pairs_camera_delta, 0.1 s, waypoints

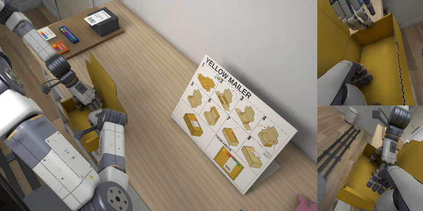R -216 101 1163, -6 62 79, -50 -70 51, 47, tips 15 16 124, 22 78 125, 4 77 125, -12 77 121, -27 80 109. L -293 25 1321, 0 64 77, -88 -37 31, 48, tips 15 -17 124, 21 -82 125, 4 -79 125, -13 -82 122, -27 -84 109. Base. Camera 1907, 0 -64 -77

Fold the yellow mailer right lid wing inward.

R: position x=+32 y=+0 z=-28 rotation rx=-2.9 ry=+3.2 rz=+17.9 grip=-1 thumb thumb_x=+0 thumb_y=-1 thumb_z=+0 index index_x=+0 index_y=+0 index_z=+0 middle middle_x=+0 middle_y=+0 middle_z=+0 ring ring_x=+0 ring_y=+0 ring_z=+0 little little_x=-1 little_y=-1 little_z=+0 | L: position x=-4 y=+4 z=+10 rotation rx=+0.8 ry=-0.8 rz=+0.5 grip=+3 thumb thumb_x=+0 thumb_y=+2 thumb_z=+1 index index_x=+0 index_y=+1 index_z=+0 middle middle_x=+0 middle_y=-3 middle_z=+1 little little_x=+0 little_y=+0 little_z=+0 | base forward=+0 left=+1 turn_left=+0.0
